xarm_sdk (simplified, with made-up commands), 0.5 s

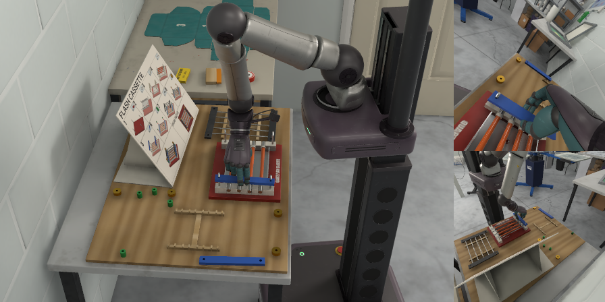R 324 12 84, -2 0 -100, 19 98 -1, 18, tips 15 28 125, 23 61 125, 7 61 124, -10 43 56, -22 41 51. Base. Camera 482 1424 1345, -6 -77 -63, -100 9 -1
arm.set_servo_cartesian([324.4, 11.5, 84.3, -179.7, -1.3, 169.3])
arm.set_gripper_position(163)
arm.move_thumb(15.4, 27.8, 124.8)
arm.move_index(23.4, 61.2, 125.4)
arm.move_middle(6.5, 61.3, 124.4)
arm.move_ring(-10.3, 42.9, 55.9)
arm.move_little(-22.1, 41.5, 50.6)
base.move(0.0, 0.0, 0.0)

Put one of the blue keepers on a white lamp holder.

arm.set_servo_cartesian([323.8, 11.4, 70.0, -179.6, -1.3, 169.3])
arm.set_gripper_position(29)
arm.move_thumb(18.1, 52.9, 116.7)
arm.move_index(22.0, 49.2, 121.4)
arm.move_middle(5.7, 50.1, 119.6)
arm.move_ring(-10.7, 42.4, 55.7)
arm.move_little(-21.4, 40.6, 51.1)
base.move(0.1, 0.1, 0.0)
